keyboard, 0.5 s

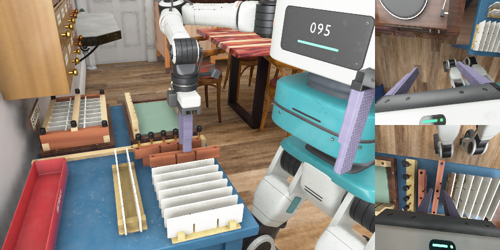R -6 435 712, 0 100 0, 26 0 -97, 33. L 246 234 270, 0 100 0, -49 0 87, 128. Base. Camera 1263, 0 47 88, 100 0 0

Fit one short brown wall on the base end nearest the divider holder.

R> a1 f34 w1
